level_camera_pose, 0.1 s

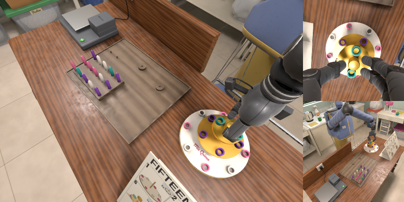R 236 417 161, 0 100 1, 65 -1 76, 33, tips 0 -28 177, 15 28 178, -15 27 178. Camera 594, 0 86 50, 100 0 0
R559604290500600501565499576033t500500500i500500500m500500500

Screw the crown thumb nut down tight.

R560604290511599498553496585034i500501500
